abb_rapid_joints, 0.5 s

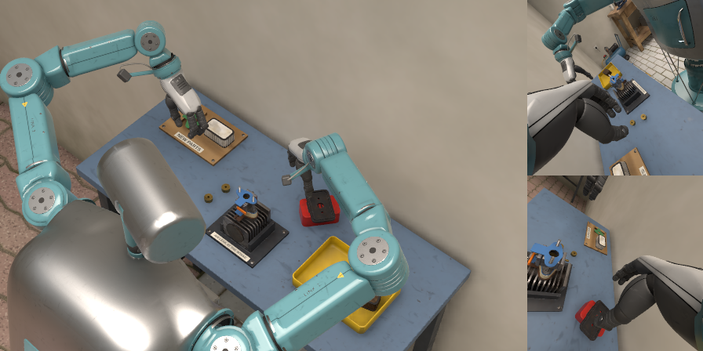R joints 124 25 -105 92 103 -47 6, 563 -14 170, 4 -2 -100, 52 86 0, 77, tips 15 0 124, 21 91 127, 4 92 125. L joints 123 62 -96 98 131 -79 -54, 476 253 204, 0 0 -100, 0 100 0, 28, tips 15 -25 124, 22 -68 125, 5 -68 125. Torso joints 209. Base. Camera -411 -739 1680, 47 41 -78, 66 -75 1
T_ROB_R: MoveAbsJ [124.5,25.2,-105.4,92.1,103.4,-47.0,6.1], vmax, fine, tool0;
T_ROB_R: g_MoveTo 77.0;
T_ROB_R: Set_thumb [15.3,-0.3,124.4];
T_ROB_R: Set_index [20.5,91.4,126.9];
T_ROB_R: Set_middle [4.2,92.0,125.3];
T_ROB_L: MoveAbsJ [123.4,62.4,-96.2,97.8,131.0,-78.6,-54.3], vmax, fine, tool0;
T_ROB_L: g_MoveTo 28.0;
T_ROB_L: Set_thumb [14.7,-25.4,123.9];
T_ROB_L: Set_index [21.6,-68.5,125.3];
T_ROB_L: Set_middle [4.5,-68.4,125.2];
Set_torso [208.7];
Set_base [0.0,0.0,0.0];

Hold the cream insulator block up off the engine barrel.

T_ROB_R: MoveAbsJ [120.2,21.1,-93.3,96.3,115.7,-55.1,-14.8], vmax, fine, tool0;
T_ROB_R: g_MoveTo 73.0;
T_ROB_R: Set_thumb [15.3,3.1,124.5];
T_ROB_R: Set_index [21.0,94.0,125.1];
T_ROB_R: Set_middle [4.2,89.8,125.3];
T_ROB_L: MoveAbsJ [123.2,62.3,-96.3,97.8,130.9,-78.5,-54.4], vmax, fine, tool0;
T_ROB_L: g_MoveTo 28.2;
T_ROB_L: Set_thumb [14.7,-25.8,124.3];
T_ROB_L: Set_index [21.5,-68.0,125.3];
T_ROB_L: Set_middle [4.5,-67.9,125.2];
Set_base [0.0,0.2,0.0];
